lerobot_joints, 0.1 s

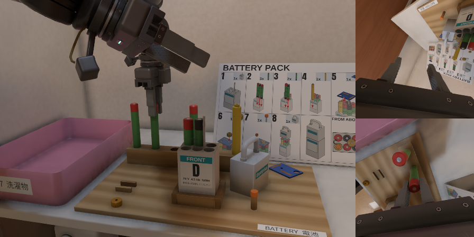R joints 83 0 -129 47 -55 19 -103, 632 -137 966, 0 0 -100, 93 -36 0, 21. L joints 72 -10 -112 115 -9 -59 -72, 291 -248 1130, 28 -82 -50, 87 43 -22, 60. Torso joints 946. Camera -197 -267 1178, 96 8 -27, 7 -100 -4
{"right_j1.pos": 82.8, "right_j2.pos": 0.2, "right_j3.pos": -129.1, "right_j4.pos": 47.2, "right_j5.pos": -54.8, "right_j6.pos": 19.4, "right_j7.pos": -103.1, "right_grip.pos": 19, "left_j1.pos": 71.7, "left_j2.pos": -10.3, "left_j3.pos": -112.5, "left_j4.pos": 115.4, "left_j5.pos": -9.2, "left_j6.pos": -59.3, "left_j7.pos": -72.5, "left_grip.pos": 55, "t1.pos": 945.5}

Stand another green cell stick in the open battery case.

{"right_j1.pos": 83.2, "right_j2.pos": 0.4, "right_j3.pos": -128.9, "right_j4.pos": 47.8, "right_j5.pos": -55.0, "right_j6.pos": 19.1, "right_j7.pos": -102.9, "right_grip.pos": 0, "left_j1.pos": 71.7, "left_j2.pos": -10.3, "left_j3.pos": -112.5, "left_j4.pos": 115.4, "left_j5.pos": -9.2, "left_j6.pos": -59.3, "left_j7.pos": -72.5, "left_grip.pos": 55, "t1.pos": 945.6}
